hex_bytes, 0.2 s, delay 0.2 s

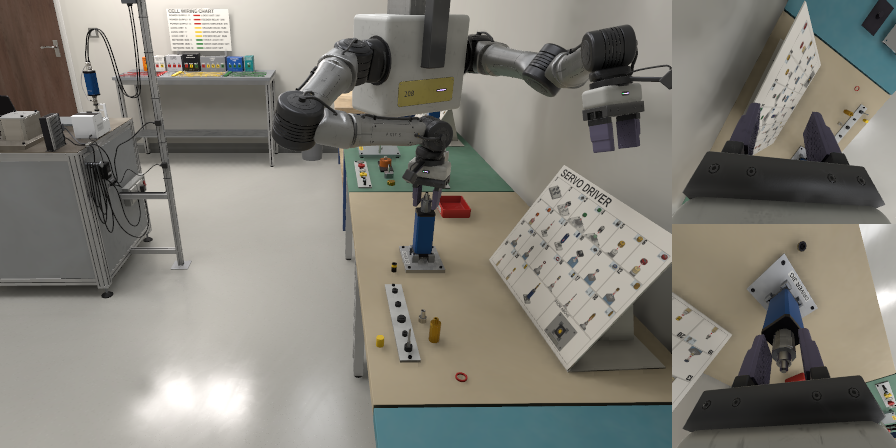R 228 463 1123, 0 100 0, -90 0 43, 36. L 523 245 881, 16 93 -32, -92 2 -40, 55. Base. Camera 633, 0 42 91, 100 0 0

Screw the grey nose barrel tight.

80180180380180240C9E38008008008008008006A3800800800
